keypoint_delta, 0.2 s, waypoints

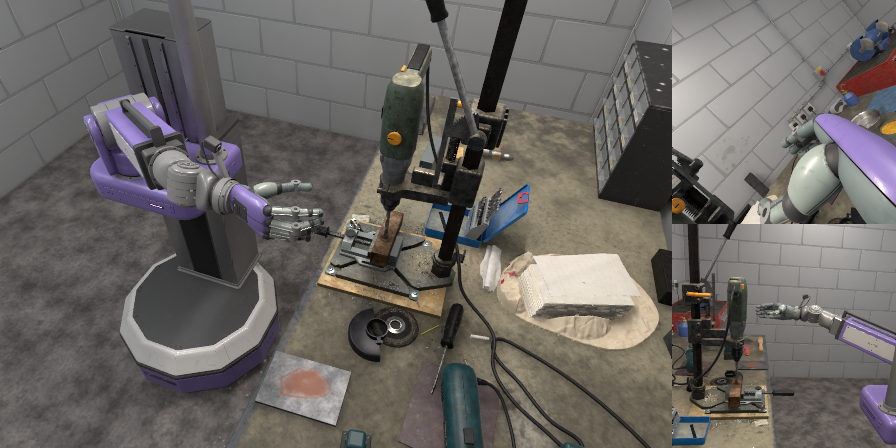R -36 524 582, 97 6 25, 26 -9 -96, 69, tips 15 6 122, 21 89 123, 4 90 123, -12 90 120, -28 90 104. Camera 1718, 1 70 71, 100 -2 0

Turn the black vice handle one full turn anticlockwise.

R507537503463502543495548547t500500500i500500500m500499500r500500500l501500500
